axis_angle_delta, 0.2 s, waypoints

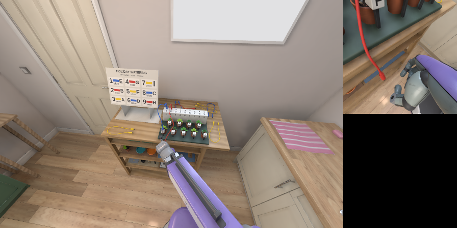R 445 376 863, 4 48 -88, 50 -77 -39, 9, tips 18 28 104, 18 67 105, 6 36 87, -8 32 78, -18 33 71. Base. Head 18 43. Camera 34 198 1686, 70 23 -68, 31 -95 0

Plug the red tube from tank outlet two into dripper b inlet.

position: 2.0 1.5 -2.0; rotation: -0.82 0.41 0.39 1.3; gripper: 0.8; thumb: 0.0 0.0 0.0; index: 0.0 0.0 0.0; middle: 0.0 -0.1 -0.2; ring: 0.0 0.0 0.0; little: 0.0 0.0 0.0
base: 0.0 0.0 0.0
